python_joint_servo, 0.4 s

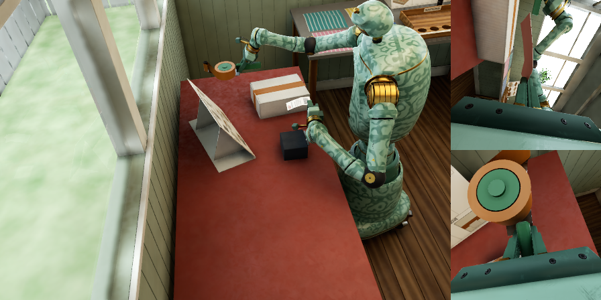R joints 68 25 -33 74 71 -102 45, 703 -260 179, 53 8 -84, 14 -99 0, 22. L joints 8 41 -25 131 122 -47 37, 344 48 186, 14 -99 1, 0 1 100, 0. Torso joints 292. Base. Camera 398 1533 1353, 18 -70 -70, -98 -14 -11
right.servo_j([1.192, 0.445, -0.577, 1.290, 1.233, -1.786, 0.791])
right.gripper.move(0.022)
left.servo_j([0.140, 0.722, -0.431, 2.289, 2.125, -0.819, 0.639])
left.gripper.move(0.000)
torso.move(0.292)
base.move(0.000, 0.000, 0.000)

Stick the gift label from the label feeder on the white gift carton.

right.servo_j([1.185, 0.450, -0.574, 1.302, 1.230, -1.777, 0.791])
right.gripper.move(0.012)
left.servo_j([0.263, 0.614, -0.569, 2.247, 1.952, -0.792, 0.756])
